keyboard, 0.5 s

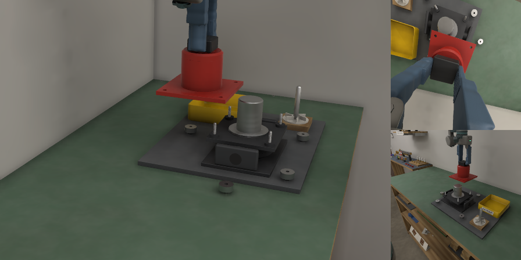R 15 247 1087, 1 100 -1, -31 -1 -95, 47. Camera 488, 1 36 93, 100 -4 0

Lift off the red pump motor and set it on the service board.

> a55 f31 s4 x10
